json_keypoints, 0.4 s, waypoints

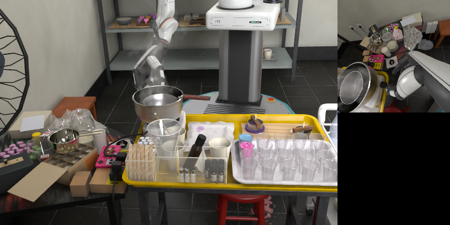R 546 -234 100, 63 48 -60, 19 -85 -48, 29, tips 22 31 177, 22 102 178, 9 62 105, -14 57 94, -30 55 85. Base. Camera 1780 274 661, -84 -31 -44, -32 95 -5
{"arm": {"points": [469.6, -292.0, 172.3, 541.1, -213.1, 111.7, 550.4, -255.3, 87.8], "thumb": [21.7, 30.9, 176.7], "index": [21.8, 101.6, 178.4], "middle": [8.7, 61.5, 105.4], "ring": [-13.8, 57.3, 94.1], "little": [-30.3, 55.4, 84.7]}, "base": [0.0, 0.0, 0.000]}

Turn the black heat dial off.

{"arm": {"points": [474.6, -287.3, 162.9, 546.2, -209.0, 101.6, 555.3, -251.7, 77.9], "thumb": [21.8, 30.6, 176.8], "index": [21.6, 102.1, 178.5], "middle": [8.5, 61.6, 104.8], "ring": [-13.8, 57.4, 94.2], "little": [-30.3, 55.5, 84.3]}, "base": [-0.1, -0.5, 0.000]}
